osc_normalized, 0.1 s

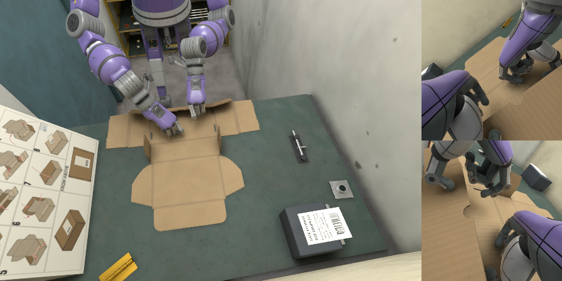R 575 -20 861, 0 -1 -100, 64 77 -1, 22, tips 16 22 105, 17 73 106, 6 44 71, -10 40 63. L 536 81 898, 8 -1 -100, -99 9 -8, 27, tips 17 -18 106, 16 -77 108, 6 -44 75, -10 -41 66. Base. Camera 1073 72 1557, -52 6 -85, 16 99 -3

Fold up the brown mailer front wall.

[0.000, 0.000, 0.000, 0.000, 0.000, 0.000, 0.45, 0.000, 0.000, 0.000, 0.000, 0.000, 0.000, 0.000, 0.000, 0.000, 0.000, 0.000, 0.000, 0.024, 0.000, -0.036, 0.000, 0.000, 0.000, 0.46, 0.000, 0.000, 0.000, 0.000, 0.000, 0.000, 0.000, 0.000, 0.000, 0.000, 0.000, 0.000, 0.000, 0.000, 0.000]
